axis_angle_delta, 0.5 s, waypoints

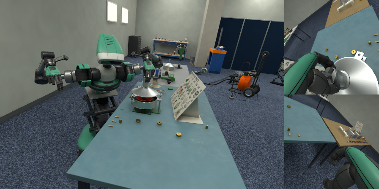R 402 -425 208, 16 9 -98, 99 0 16, 44, tips 15 17 125, 24 76 125, 6 77 125, -10 40 66, -21 39 60. L 540 136 245, 0 0 -100, -97 24 0, 36, tips 16 -19 124, 25 -70 125, 7 -70 125, -10 -43 56, -22 -42 51. Base. Camera 1501 -558 598, -76 53 -37, 54 84 8

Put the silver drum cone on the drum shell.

right position: -0.1 0.0 0.0; gripper: 4.4; thumb: 0.0 0.0 -0.1; index: 0.1 0.0 0.0; little: -0.1 0.0 -0.1
left position: 0.0 -0.1 -1.0; rotation: 0.30 0.04 -0.95 1.6; gripper: 2.1; thumb: 0.2 -3.4 -1.1; index: -0.3 1.7 -0.5; middle: -0.1 1.7 -0.6; ring: 0.0 0.0 0.0; little: 0.1 0.1 0.1
base: 0.0 0.0 0.0
